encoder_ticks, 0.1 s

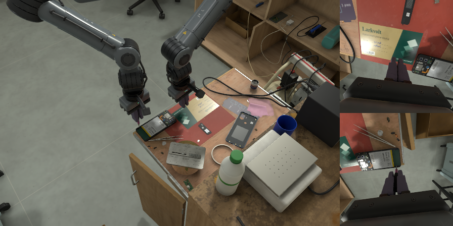R joints 103 -3 -129 81 -53 19 -31, 498 7 836, -1 0 -100, 44 -90 0, 11. L joints 95 27 -123 98 -67 1 4, 454 199 797, -5 13 -99, 41 -90 -14, 7. Torso joints 374. Camera 1137 -33 1696, -58 15 -80, 26 97 -1
3217,2019,583,2967,1446,2268,1696,11,3128,2360,651,3163,1285,2054,2090,7,374

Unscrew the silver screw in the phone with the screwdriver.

3219,2024,584,2976,1446,2264,1699,0,3127,2359,651,3163,1285,2054,2090,8,374
